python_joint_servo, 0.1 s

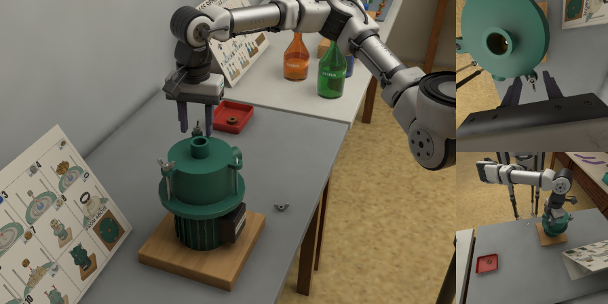R joints 45 110 -80 100 -69 95 -41, 723 74 266, 1 0 -100, 99 16 1, 44. Torso joints 592. Base. Camera 296 899 845, 33 -75 -57, -92 -39 -1
arm.servo_j([0.777, 1.923, -1.405, 1.740, -1.202, 1.662, -0.722])
arm.gripper.move(0.044)
torso.move(0.592)
base.move(0.000, 0.000, 0.000)

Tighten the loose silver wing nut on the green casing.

arm.servo_j([0.760, 1.926, -1.407, 1.715, -1.202, 1.668, -0.729])
